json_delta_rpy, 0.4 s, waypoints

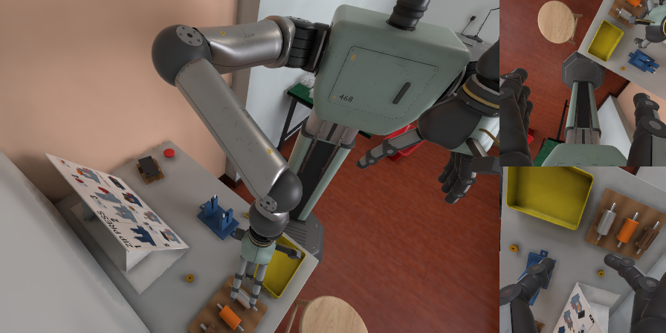R 513 -170 940, -1 1 -100, 100 3 -1, 63, tips 0 -46 145, 23 103 129, 0 35 147, -23 103 129. L 409 39 1276, 0 0 -100, 0 -100 0, 126, tips 0 76 145, 23 -74 147, 0 -74 147, -23 -74 147. Base. Camera 746 -194 1560, -65 -9 -75, -28 95 13

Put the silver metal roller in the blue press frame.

{"right": {"position": {"x": 14.6, "y": 4.1, "z": -27.9}, "rotation": {"roll": -0.3, "pitch": -0.4, "yaw": -6.2}, "grip": 0.37, "thumb": {"thumb_x": 0.0, "thumb_y": 7.8, "thumb_z": -1.0}, "index": {"index_x": 0.0, "index_y": -1.0, "index_z": 1.0}, "middle": {"middle_x": 0.0, "middle_y": -8.5, "middle_z": -0.9}, "ring": {"ring_x": 0.0, "ring_y": -1.0, "ring_z": 1.0}}}
